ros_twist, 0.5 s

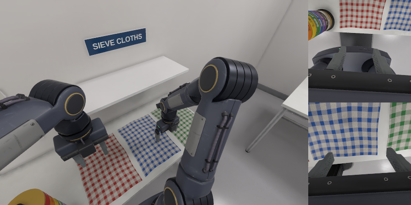R 329 -390 133, 0 0 -100, -8 -100 0, 110. L 302 -45 367, 0 0 -100, -8 -100 0, 55. Base. Head -40 42. Camera 35 -55 762, 57 -48 -67, -64 -77 0

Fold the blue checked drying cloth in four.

right_twist: {linear: {x: 0.000, y: -0.002, z: -0.001}, angular: {x: 0.00, y: 0.00, z: 0.00}}
right_gripper: {position: 0.110}
left_twist: {linear: {x: 0.000, y: -0.002, z: 0.000}, angular: {x: 0.00, y: 0.00, z: 0.00}}
left_gripper: {position: 0.055}
cmd_vel: {linear: {x: -0.042, y: -0.304}, angular: {z: -0.041}}
head: {pan: 0.00, tilt: 0.00}
